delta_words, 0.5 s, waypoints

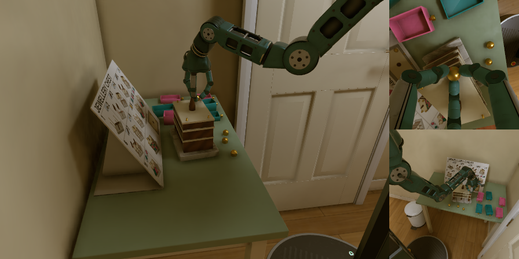R 4 377 916, 0 100 0, 71 0 -70, 19, tips 0 -18 153, 16 9 153, -16 9 153. Base. Camera 1331, 0 49 87, 100 1 0

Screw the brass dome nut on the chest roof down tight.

R away 2 cw 35 close 18t500514493i484491491m518490490 B500500500
